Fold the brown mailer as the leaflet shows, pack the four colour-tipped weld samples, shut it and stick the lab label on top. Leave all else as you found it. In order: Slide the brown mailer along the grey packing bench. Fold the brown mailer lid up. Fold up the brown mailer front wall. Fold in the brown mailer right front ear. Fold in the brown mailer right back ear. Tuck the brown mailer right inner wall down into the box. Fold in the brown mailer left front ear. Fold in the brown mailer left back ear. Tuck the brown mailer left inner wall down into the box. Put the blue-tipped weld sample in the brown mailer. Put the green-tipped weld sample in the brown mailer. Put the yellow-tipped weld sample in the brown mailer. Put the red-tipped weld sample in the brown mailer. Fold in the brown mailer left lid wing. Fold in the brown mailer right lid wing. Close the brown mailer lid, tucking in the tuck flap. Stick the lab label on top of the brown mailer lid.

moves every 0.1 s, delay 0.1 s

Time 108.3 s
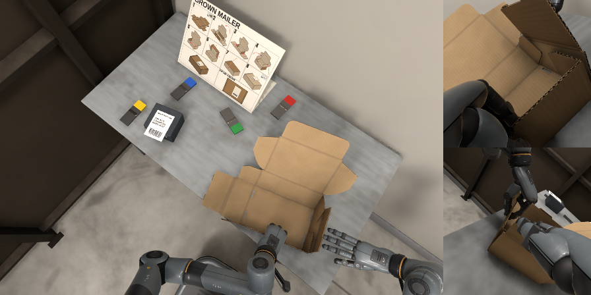C572 R607732231491599505413490547029t558603574i533643596m506654600r478644597e604707141 L547745245505600506445508417000t518463622i524449623m506452624r486458557e447731224

Rt503499501i500498502m500500501
Rt518482512i499490511m500494507r500498502
Rt520453530i497478520m500481516r501490509
Rt499425543i496470522m500465520r502483514
Rt457411539i498478514m500470514r503474518
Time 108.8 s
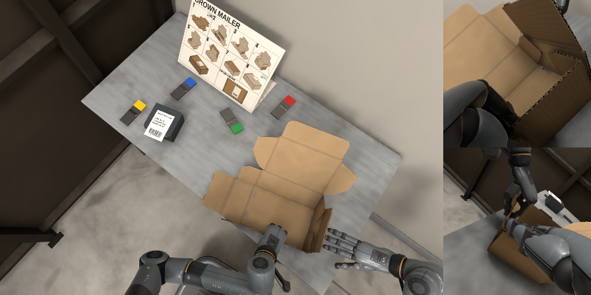C572 R607732231491599505413489547044t578573594i531628611m506640613r479637604e604707141 L547745245505600506446508417000t518463622i524449623m506452624r486458557e447731224

Rt441430520i498484508m500478508r502480512
Rt458458503m500486503r502482508
Rt482482497m500489502r501489504
Rt491493498m500492500
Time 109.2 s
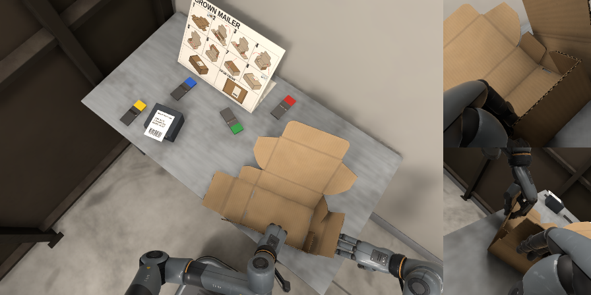C572 R607732231491599505413490547096t524491623i529607623m506609625r482611620e604707141 L547745245505600506446508416000t518463622i524449623m506452624r486458557e447731224

hold
hold
R496499509501497503500t499506502i499491502m500496500r500495500 L500509502500498501500m500515490
R492497518502495505500t500511502i499485501m500491500r501489500 L501508504500495501500
